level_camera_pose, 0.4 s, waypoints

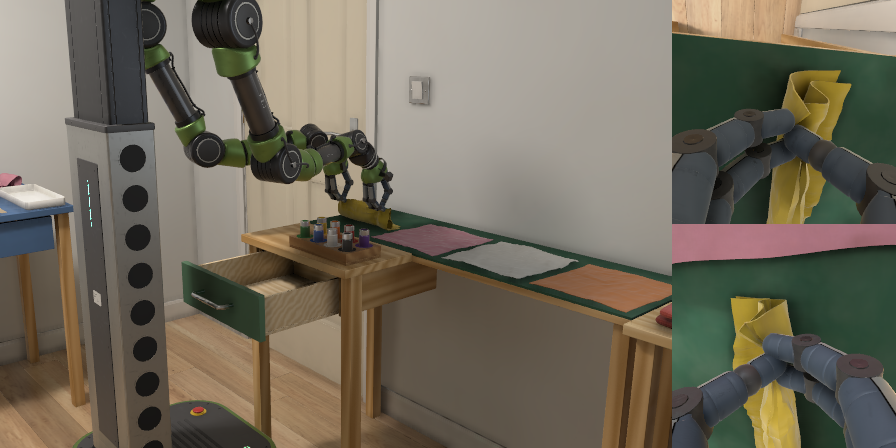R 133 486 2177, 16 98 13, -77 20 -61, 0, tips 0 -7 140, 12 -5 143, -12 1 143. L 17 486 2317, 16 98 13, 73 -20 65, 0, tips 0 9 141, 12 -2 142, -12 3 145. Base. Camera 1337, 0 24 97, 100 0 0
R533621794516598513423520439000t500500500i500500500m500500500 L504621829516598513573480565000t500500500i500500500m500500500 B500500500

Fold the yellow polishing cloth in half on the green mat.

R528627790523596519425529441000t500518490i500485491m500486492 L499627825522596519572472563000t500480489i500512494m500520488
